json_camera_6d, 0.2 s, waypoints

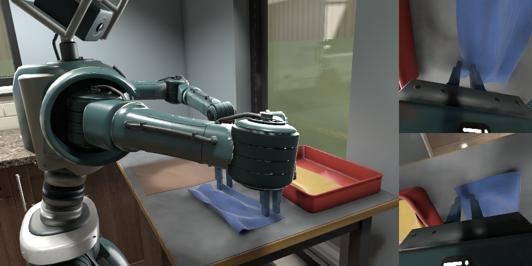R 172 184 761, 6 96 27, -91 16 -38, 21. L 73 148 914, 7 96 27, -91 17 -37, 20. Base. Camera 406, -6 -96 -27
{"right": {"position": [0.172, 0.184, 0.761], "rotation": [0.404, 0.220, -0.888, -0.913, 0.161, -0.375], "gripper": 0.021}, "left": {"position": [0.073, 0.148, 0.914], "rotation": [0.402, 0.222, -0.888, -0.913, 0.170, -0.371], "gripper": 0.020}, "base": [0.000, 0.000, 0.000]}

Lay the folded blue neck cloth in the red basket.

{"right": {"position": [0.173, 0.186, 0.762], "rotation": [0.404, 0.220, -0.888, -0.913, 0.161, -0.375], "gripper": 0.018}, "left": {"position": [0.076, 0.150, 0.917], "rotation": [0.404, 0.223, -0.887, -0.912, 0.178, -0.370], "gripper": 0.020}, "base": [0.000, 0.000, 0.000]}
